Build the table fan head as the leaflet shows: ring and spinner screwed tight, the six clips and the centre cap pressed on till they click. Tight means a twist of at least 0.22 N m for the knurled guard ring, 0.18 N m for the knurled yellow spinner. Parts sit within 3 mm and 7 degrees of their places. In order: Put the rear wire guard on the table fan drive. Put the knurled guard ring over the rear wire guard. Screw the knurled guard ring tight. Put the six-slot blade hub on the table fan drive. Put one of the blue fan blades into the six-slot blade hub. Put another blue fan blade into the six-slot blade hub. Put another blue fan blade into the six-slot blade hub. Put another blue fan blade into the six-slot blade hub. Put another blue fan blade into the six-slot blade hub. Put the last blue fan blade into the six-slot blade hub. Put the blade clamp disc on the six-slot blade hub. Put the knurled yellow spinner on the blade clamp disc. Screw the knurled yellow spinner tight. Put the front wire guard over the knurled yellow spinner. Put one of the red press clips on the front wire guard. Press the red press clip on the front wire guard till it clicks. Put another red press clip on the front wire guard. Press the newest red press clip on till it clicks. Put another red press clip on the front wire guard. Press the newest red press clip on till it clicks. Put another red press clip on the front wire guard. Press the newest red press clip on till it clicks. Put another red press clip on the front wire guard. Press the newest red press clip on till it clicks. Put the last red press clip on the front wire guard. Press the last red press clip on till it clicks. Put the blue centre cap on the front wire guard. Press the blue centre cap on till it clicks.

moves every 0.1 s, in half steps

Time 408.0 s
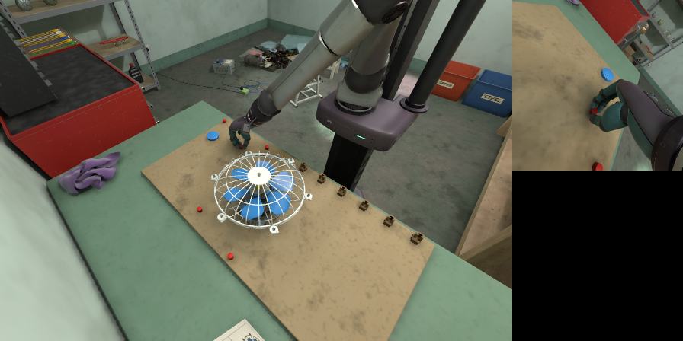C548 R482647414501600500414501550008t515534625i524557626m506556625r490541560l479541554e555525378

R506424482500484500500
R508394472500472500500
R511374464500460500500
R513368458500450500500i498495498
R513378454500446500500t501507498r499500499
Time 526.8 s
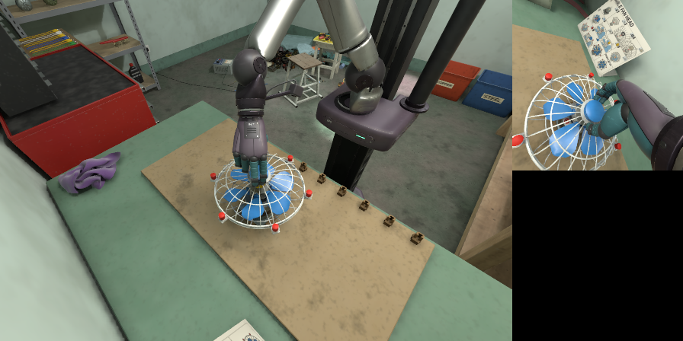C548 R498609348499600499500499400050t515515624i524579625m506579626r490540566l479539560e535518444

Ri500495500m500499499
Rt500504500i500501500m500500499
Rt500501500i500499500m500498499
Rt500504500i499496500m500496500r500500499l500500499
Rt501508499i499493499m500493499r500500497l500500497
Rt501510499i499492499l501500497
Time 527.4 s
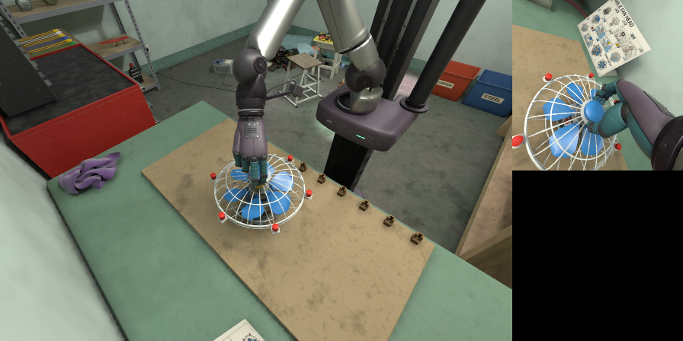C548 R498609348499600499500499400043t515519624i524576626m506577625r490540564l479539558e535518445

Rt501511498i499492498m500493498r500500497
Ri499492499r500500497l501501497
hold
Rr500500497l500500498
Rm500493499r500500497l500500498
R500496502
R500494502
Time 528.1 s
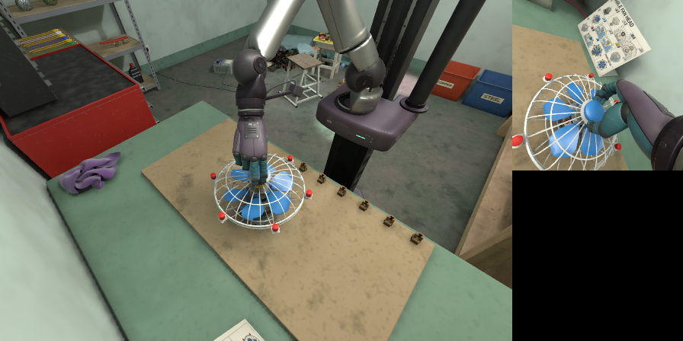C548 R498609348499600499500499400042t515519624i524576626m506576625r491540558l479540553e535518445

R502492502r499501499l500501498
hold
hold
Rr500501499l500501499
hold
hold
Rr500502499
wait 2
Rt500505499i500496499m500496499
Rt500501500i500500501m500499500r500499500
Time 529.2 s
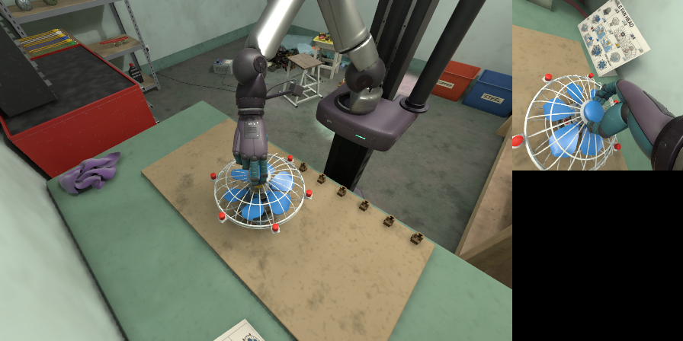C548 R498609348499600499500499400043t515519624i524576626m506576626r490543556l478541551e535518445

Rt500498500i500502500m500502500
Rt500496500i500504500m500504500
Rt500491500i500508499m500508499r500499502l500499501
Rr500499506l500498505
R500500502i500504500m500504500l500499504
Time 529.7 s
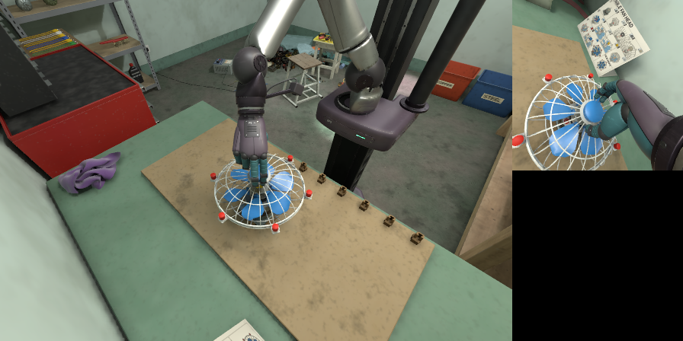C548 R498608348499600499500499400060t515510624i524585625m506585625r490541560l478540554e535518445

Rl500499503
Ri500499500m500499500r500500502l500500502
Rr500500502
R502494502l501500502
R502484500r500500502
R502474500r500500502l500500502
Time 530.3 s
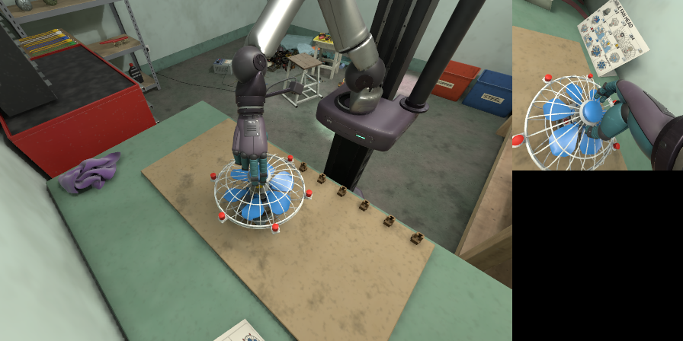C548 R498607348499600499500499400060t515509624i524584625m506584625r490541564l479539558e536518445

R502470502l500500502
R502476502r500499501
hold
hold
hold
R502478502t500494500i500506500m500506500
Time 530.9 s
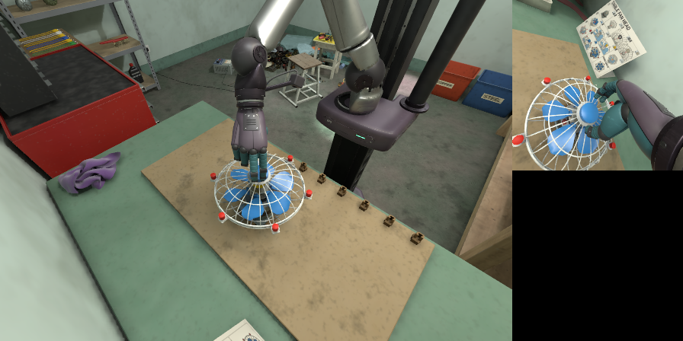C548 R498604348499600499500499400060t515509624i524584625m506584625r490540566l478539559e538517445

R502456506t500483500i500518500m500518500e518492510
R504426518t501482499i500520499m500521500
R505408536t501486498
R509398560
R513398582
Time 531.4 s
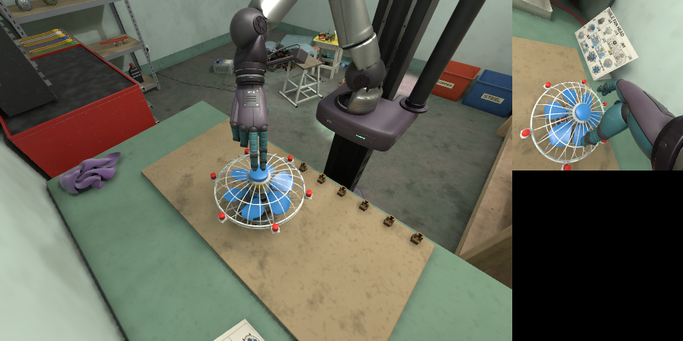C548 R499590353499600499500499400096t515489623i524605624m506606625r490540566l478539559e546513449

R514406594502500498500
R514416596
R515430586
R513442574
R509456556
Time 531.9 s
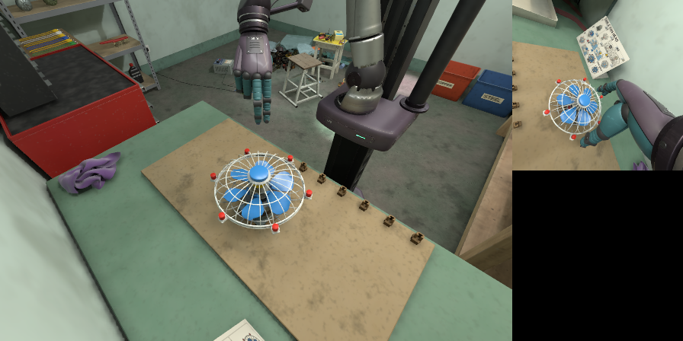C548 R501574369499600500500500400096t516488623i524605624m506606625r490540566l478539559e564509456

R505470540
R504482524
hold
hold
hold
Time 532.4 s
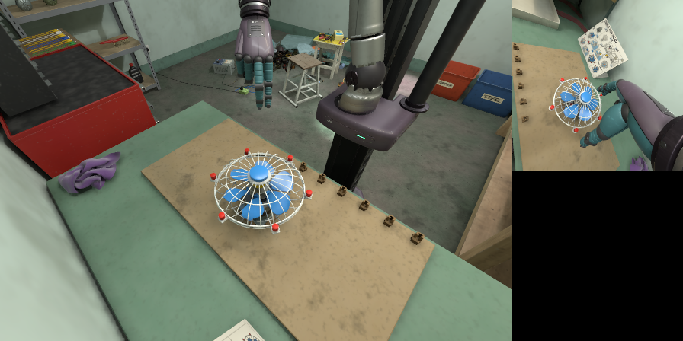C548 R502569376500600500500500400096t516488623i524605624m506606625r490540566l478539559e567509458

hold
hold
hold
hold
hold
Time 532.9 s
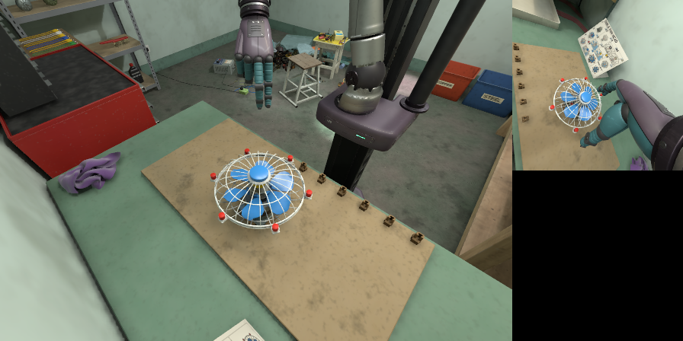C548 R502569376500600500500500400096t516488623i524605624m506606625r490540566l478539559e567509458

hold
hold
hold
hold
hold
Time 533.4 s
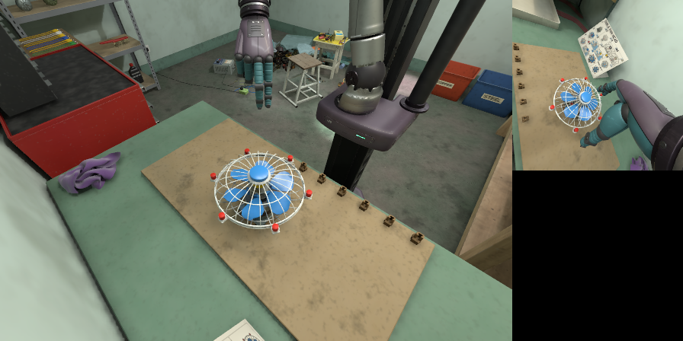C548 R502569376500600500500500400096t516488623i524605624m506606625r490540566l478539559e567509458

done
